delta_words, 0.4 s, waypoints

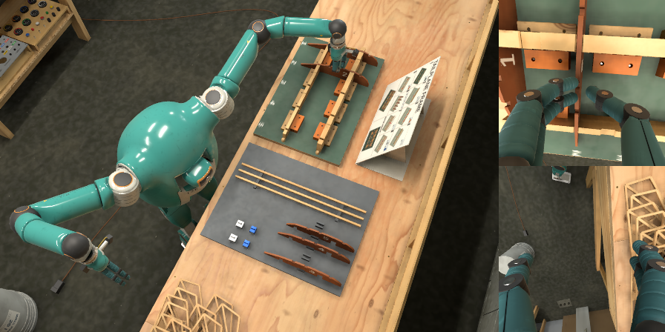R -538 1445 382, 5 100 -1, 84 -5 -54, 126, tips 0 -75 146, 12 74 147, -12 74 147. L 290 1587 1272, 14 99 1, -42 7 -91, 9, tips 0 14 144, 12 -13 146, -12 -13 146. Base. Camera 1681, -5 89 45, 100 6 0

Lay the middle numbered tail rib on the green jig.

R right 0 L left 36 up 23 near 144 tipnear 1 tipright 1 open 4t500503501i500497501m500498501 B500500500
